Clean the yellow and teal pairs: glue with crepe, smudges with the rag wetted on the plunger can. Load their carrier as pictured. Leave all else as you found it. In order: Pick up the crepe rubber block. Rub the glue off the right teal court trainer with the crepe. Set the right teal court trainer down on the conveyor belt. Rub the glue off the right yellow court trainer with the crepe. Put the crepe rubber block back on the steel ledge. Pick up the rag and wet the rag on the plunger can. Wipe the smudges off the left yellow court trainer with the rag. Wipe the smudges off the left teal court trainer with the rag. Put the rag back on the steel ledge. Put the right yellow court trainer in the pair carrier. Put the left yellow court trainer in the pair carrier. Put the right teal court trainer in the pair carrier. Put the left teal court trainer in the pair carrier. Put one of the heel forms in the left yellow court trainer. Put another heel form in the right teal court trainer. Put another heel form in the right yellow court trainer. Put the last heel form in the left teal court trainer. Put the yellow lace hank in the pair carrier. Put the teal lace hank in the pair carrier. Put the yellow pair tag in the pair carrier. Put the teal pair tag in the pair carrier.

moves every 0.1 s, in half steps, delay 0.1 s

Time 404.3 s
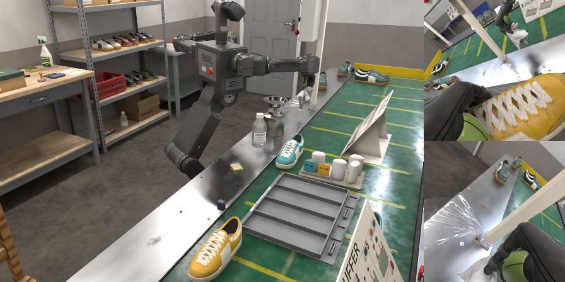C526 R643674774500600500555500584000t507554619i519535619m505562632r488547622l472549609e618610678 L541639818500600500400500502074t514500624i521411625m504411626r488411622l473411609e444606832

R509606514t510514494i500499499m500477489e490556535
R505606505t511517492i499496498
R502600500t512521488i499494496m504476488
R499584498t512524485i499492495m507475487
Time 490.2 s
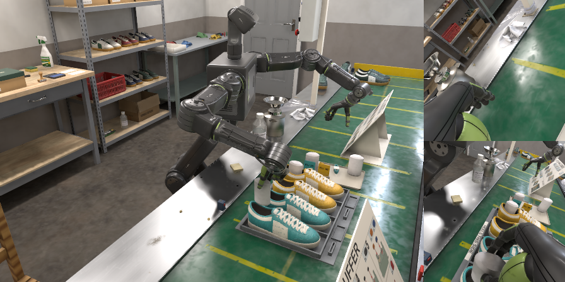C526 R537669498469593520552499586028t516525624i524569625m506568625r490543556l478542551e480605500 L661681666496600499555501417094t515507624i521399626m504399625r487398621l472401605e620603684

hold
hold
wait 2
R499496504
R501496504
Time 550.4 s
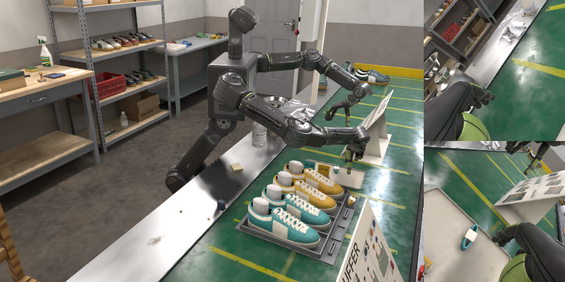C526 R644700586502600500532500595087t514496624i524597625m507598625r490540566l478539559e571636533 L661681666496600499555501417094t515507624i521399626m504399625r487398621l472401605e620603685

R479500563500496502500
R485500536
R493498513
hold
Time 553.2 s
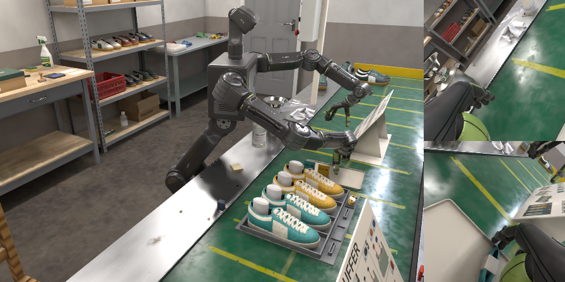C526 R639711598500600500528500596071t516506625i524594625m506591625r490541564l479539557e572642539 L661681666496600499555501417094t515507624i521399626m504399625r487398621l472401605e620603685

Rt499506500i499495500
Ri499494500m500495499
Rt500508500m500494500
Rt500510500i500494501m500493500r500500499l500500499
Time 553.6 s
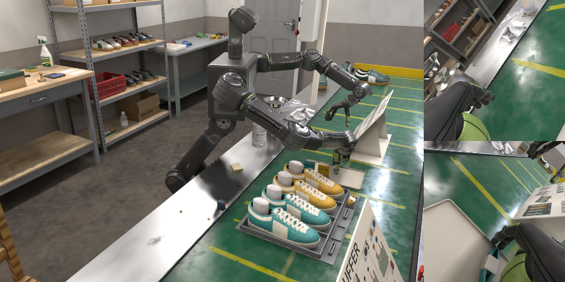C526 R639711597500600501528499596069t515507625i523592625m506590625r490541563l479540557e572642539 L661681666496600499555501417094t515507624i521399626m504399625r487398621l472401605e620603684

Rt500511500m500492500
Rt500512499i500494500r500500499
Rt500513499i500493500m500491499r500500499
Rt500515499m500491499l501500499
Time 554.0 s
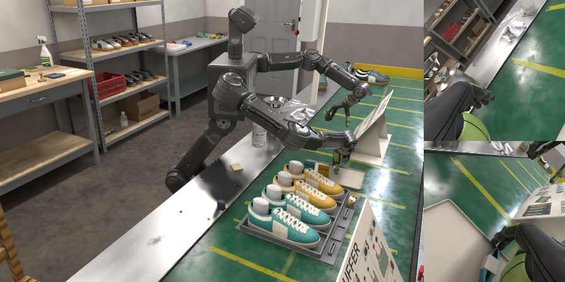C526 R639711597500600501528499596068t516507625i524590625m506590625r490541562l478540556e572642539 L661681666496600499555501417094t515507624i521399626m504399625r487398621l472401605e620603684

Rt500507500i500497501m500496500
R499500498t500500501i500500501m500501500r500500501l500500501
Rt500498500i500502500m500503500r500500501l499500501
R498498500t500496500i500504500m500504500
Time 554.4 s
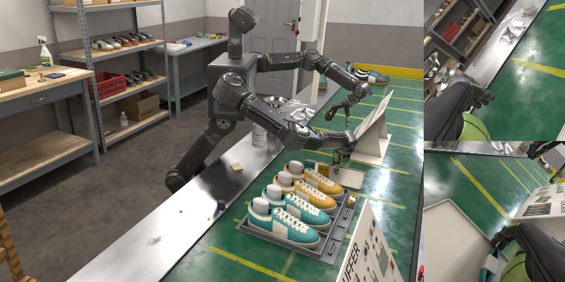C526 R639711597500600501528499596070t515506625i524591626m506591625r490541562l478540556e572642539 L661681666496600499555501417094t515507624i521399626m504399625r487398621l472401605e620603684

R496498499
R495498497m500502500
R496498493i500502500
R495498488t500499500
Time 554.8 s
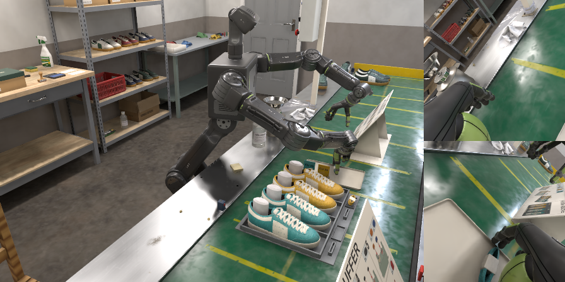C526 R639711597500600500528500596076t515503625i524595626m506594625r490541563l478540557e571642538 L661681666496600499555501416094t515507624i521399626m504399625r487398621l472401605e620603685

R493498486
R492498484m500499500
R494498484i499499500m500496501
R494498484
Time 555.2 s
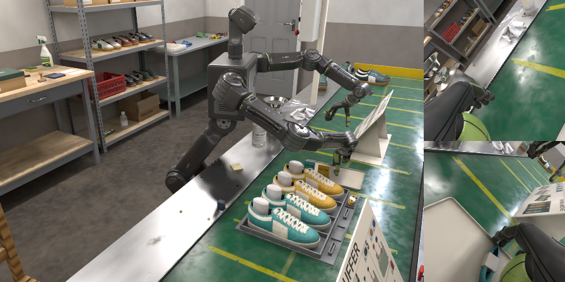C526 R638711594500600500527500596080t515502625i524597626m506597625r490541563l478540557e570642536 L661681666496600499555501417094t515507624i521399626m504399625r487398621l472401605e620603685

R495500488m500494500
R497504497i500497500
R498506501m500493500
R498508500m500493500
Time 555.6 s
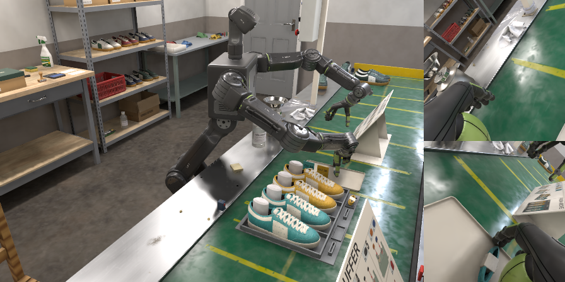C526 R638711593500600501527499596078t515502625i523595626m506596625r490541563l478540557e570642536 L661681666496600499555501417094t515507624i521399626m504399625r487398621l472401605e620603685

R498510500i501498500
Rm500494500
Rm500494500
hold
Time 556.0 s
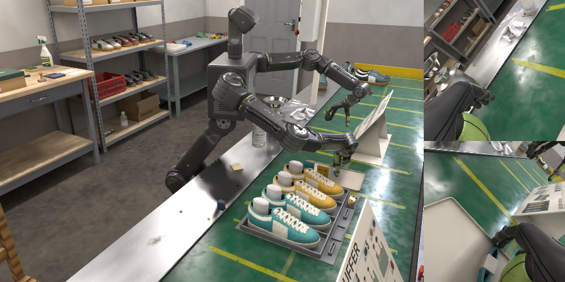C526 R638711593500600502528498596077t515502625i524593625m506594625r490541563l478540557e570643536 L661681666496600499555501416094t515507624i521399626m504399625r487398621l472401605e620603684

hold
R495508497m499494500
hold
hold
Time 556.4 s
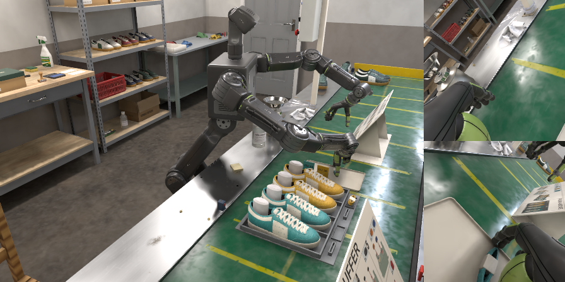C526 R638711593500600502528498596076t515502625i524593625m506594625r490541563l478540557e570643536 L661681666496600499555501416094t515507624i521399626m504399625r487398621l472401605e620603684

R495496497
R496486501
R500482510498500500500
R501484521502500499500t500499500i500501500m501500500l501500500
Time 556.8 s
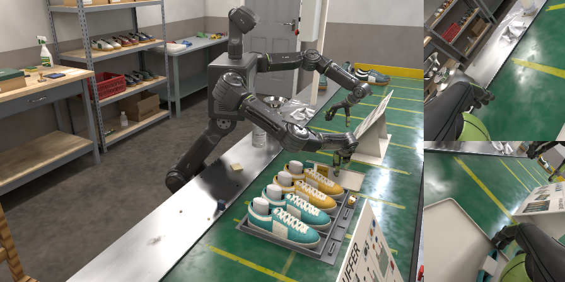C526 R638710593500600501528500596074t515502625i524593625m506589625r490541563l478540557e570642536 L661682666496600499555501417094t515507624i521399626m504399625r487398621l472401605e620603684

R502490525t500498500m501504500r500500501l501500501
R502492525502500499500m500505500r500500502
R501494515502500499500l500500501
Rm500502500
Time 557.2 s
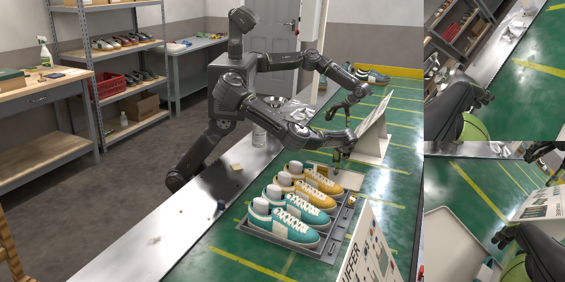C526 R639708598501600502528498596078t515500625i524593625m506593625r490541564l478540558e571642538 L661681666496600499555501417094t515507624i521399626m504399625r487398621l472401605e620603685

Rr500500501l500500501
hold
R498498501
R498502501
R498508501
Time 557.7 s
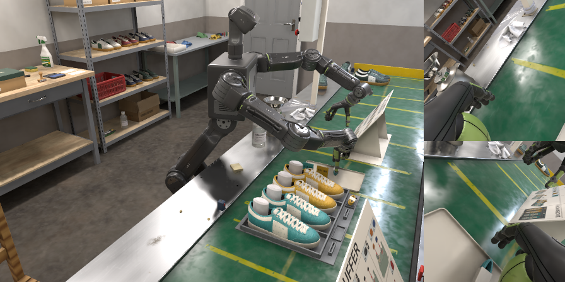C526 R639708598501600503528497596079t515500625i524593625m506594625r490541565l478540559e571642538 L661681666496600499555501417094t515507624i521399626m504399625r487398621l472401605e620603685

R498498500
hold
hold
hold
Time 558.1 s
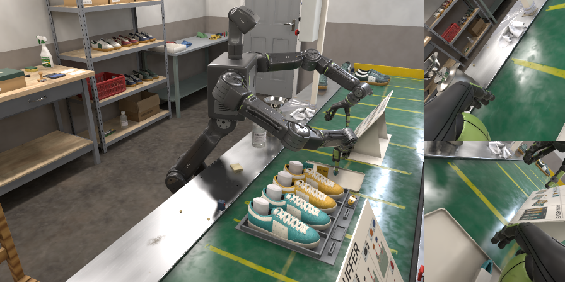C526 R639708599501600503528497596079t515500625i524593625m506594625r490541565l478540559e571642538 L661681666496600499555501417094t515507624i521399626m504399625r487398621l472401605e620603684

R496498499
hold
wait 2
R497500497
R495500495
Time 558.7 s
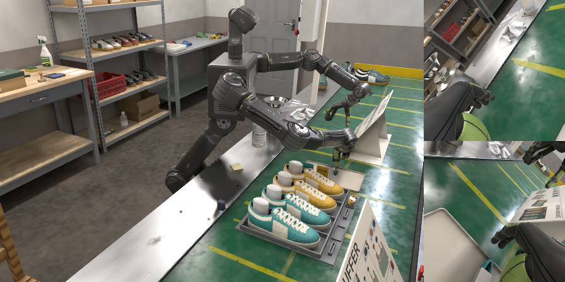C526 R639708598501600503528497596079t515500625i524593625m506594625r490541565l478540559e571642538 L661681666496600499555501417094t515507624i521399626m504399625r487398621l472401605e620603685

R494500490t499500500
R493500486
R492500484
R492500482
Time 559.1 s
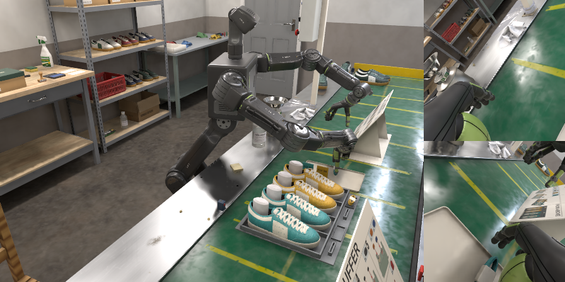C526 R638708596501600503528497596078t515501625i524593625m506594625r490541565l478540559e570642536 L661681666496600499555501417094t515507624i521399626m504399625r487398621l472401605e620603685

R492500482t500499499
R495498488
R497494495l501500501
R496490499r500500501
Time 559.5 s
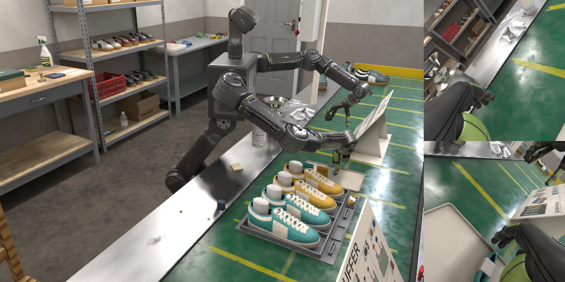C526 R637708594501600503528497596079t515500624i524593625m506594625r490541565l478539559e569642534 L661681666496600499555501417094t515507624i521399626m504399625r487398621l472401605e620603684

R496486499t500500501
hold
hold
hold
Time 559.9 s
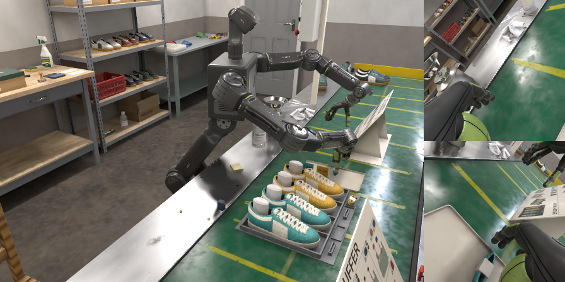C526 R637707594501600503528497596079t515500625i524593625m506594625r490541566l479539560e568641534 L661681666496600499555501417094t515507624i521399626m504399625r487398621l472401605e620603685

hold
R494498492500504500500
R490498483498510500500
R487500476498514500500
R488500474498516501500
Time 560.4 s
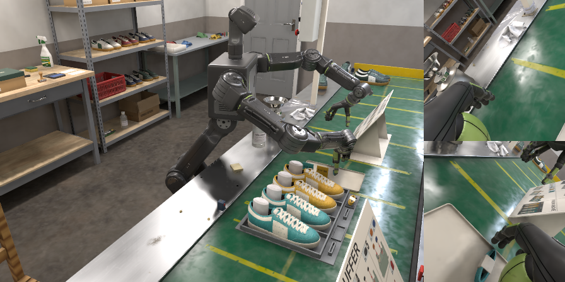C526 R636707591501600502534498594079t515500625i524593625m506594625r490541566l479539560e566641530 L661681666496600499555501417094t515507624i521399626m504399625r487398621l472401605e620603685

R489500479498514501500
R492498484498510500500
hold
hold
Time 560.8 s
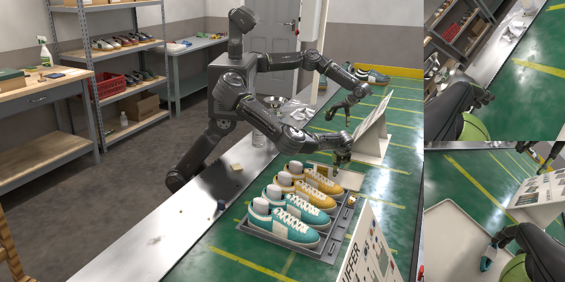C526 R634707587501600500541499591079t515500625i524593625m506594625r490541566l479539560e564641527 L661681666496600499555501417094t515507624i521399626m504399625r487398621l472401605e620603685

R496498501
hold
R498498500
hold
R498502500
R498508500
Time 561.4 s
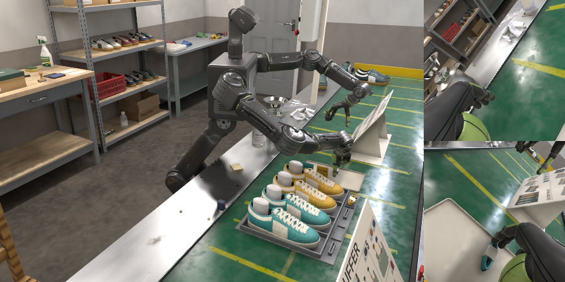C526 R634707587501600500541499591079t515500625i524593625m506594625r490541566l479539560e563641527 L661681666496600499555501417094t515507624i521399626m504399625r487398621l472401605e620603685

R498510500
R498508500
R498498500
hold
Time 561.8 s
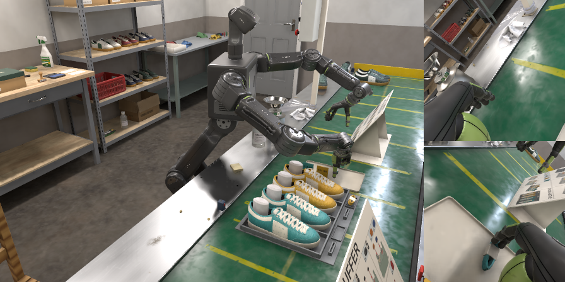C526 R634709587501600501541499591079t515500625i524593625m506594625r490541566l479539560e563642527 L661681666496600499555501417094t515507624i521399626m504399625r487398621l472401605e620603685

hold
hold
hold
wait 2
R496500499
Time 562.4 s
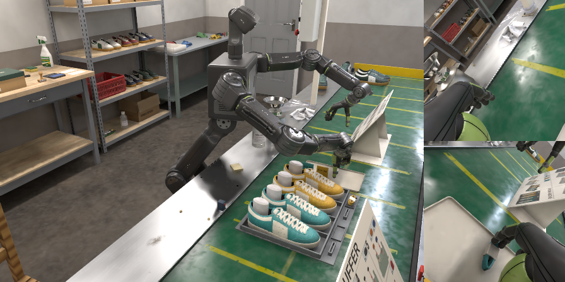C526 R634709587501600500541499591079t515500625i524593625m506594625r490541566l479539560e563642527 L661681666496600499555501416094t515507624i521399626m504399625r487398621l472401605e620603685

R495502497
R494500492
R491500486m500499500
R490500483m500498500
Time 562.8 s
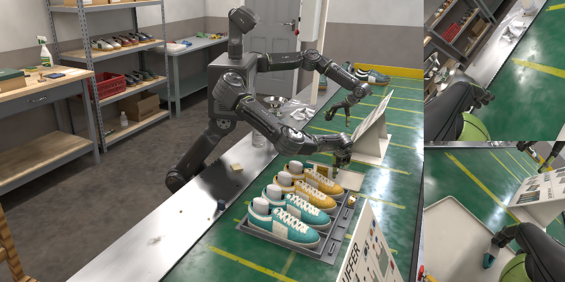C526 R634709585501600501541499591080t515500625i524593625m506596625r490541566l479539560e562642526 L661681666496600499555501417094t515507624i521399626m504399625r487398621l472401605e620603685

R490500483
R491500486m500497501
R494498490
R497494495
